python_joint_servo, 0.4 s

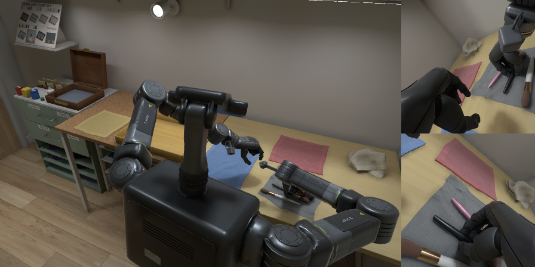R joints 86 33 -95 100 36 -71 82, 580 -112 768, 7 -1 -100, 100 -7 7, 11, tips 15 32 125, 22 58 127, 4 58 125, -12 55 122, -27 53 109. L joints 123 30 -137 102 4 -9 111, 579 48 863, 24 -25 -94, -65 68 -34, 21, tips 15 -21 124, 15 -72 126, 6 -44 75, -10 -40 66, -21 -39 60. Torso joints 199. Base. Camera -337 -272 1602, 71 46 -54, 54 -84 -1
right.servo_j([1.499, 0.582, -1.657, 1.737, 0.634, -1.232, 1.437])
right.gripper.move(0.011)
right.move_thumb(0.015, 0.032, 0.125)
right.move_index(0.022, 0.058, 0.127)
right.move_middle(0.004, 0.058, 0.125)
right.move_ring(-0.012, 0.055, 0.122)
right.move_little(-0.027, 0.053, 0.109)
left.servo_j([2.152, 0.522, -2.395, 1.772, 0.062, -0.156, 1.932])
left.gripper.move(0.021)
left.move_thumb(0.015, -0.021, 0.124)
left.move_index(0.015, -0.072, 0.126)
left.move_middle(0.006, -0.044, 0.075)
left.move_ring(-0.010, -0.040, 0.066)
left.move_little(-0.021, -0.039, 0.060)
torso.move(0.199)
base.move(0.000, 0.000, 0.000)

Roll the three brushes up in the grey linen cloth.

right.gripper.move(0.022)
right.move_thumb(0.015, 0.027, 0.125)
right.move_index(0.021, 0.066, 0.126)
right.move_middle(0.004, 0.067, 0.126)
right.move_ring(-0.013, 0.064, 0.121)
right.move_little(-0.028, 0.066, 0.109)
left.move_thumb(0.015, -0.022, 0.124)
left.move_index(0.015, -0.071, 0.126)
left.move_middle(0.006, -0.043, 0.074)
left.move_little(-0.022, -0.039, 0.060)
